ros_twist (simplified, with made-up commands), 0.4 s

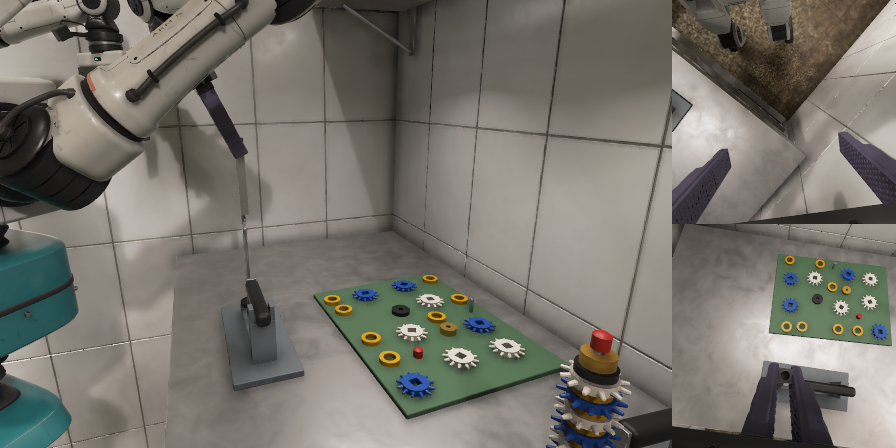R 374 -242 1187, 29 -31 -91, -74 -67 0, 13. L 427 107 1200, 0 0 -100, 0 100 0, 128. Base. Camera -247 -697 1272, 88 38 -29, 39 -92 -1

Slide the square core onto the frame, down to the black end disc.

right_twist: {linear: {x: -0.002, y: -0.002, z: -0.016}, angular: {x: 0.00, y: 0.00, z: 0.00}}
right_gripper: {position: 0.009}
left_twist: {linear: {x: 0.000, y: 0.000, z: 0.000}, angular: {x: 0.00, y: 0.00, z: 0.00}}
left_gripper: {position: 0.128}
cmd_vel: {linear: {x: 0.000, y: 0.000}, angular: {z: 0.000}}
